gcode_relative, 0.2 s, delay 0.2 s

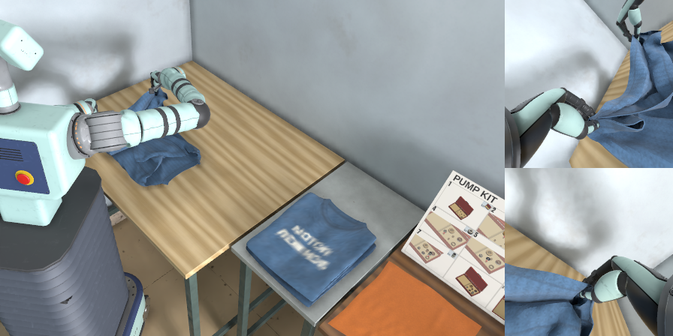R 640 -186 128, 23 27 -94, 77 54 34, 0, tips 11 35 105, 19 40 105, 3 42 106. L 437 -17 124, 36 10 -93, -89 -26 -38, 0, tips 14 -34 103, 18 -46 105, 4 -46 104. Base. Camera -831 -698 1174, 72 5 -69, 12 -99 5

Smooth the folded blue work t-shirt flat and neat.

T1 G91 G1 X1.2 Y2.0 Z-2.0
T2 G91 G1 X1.7 Y1.5 Z-1.7
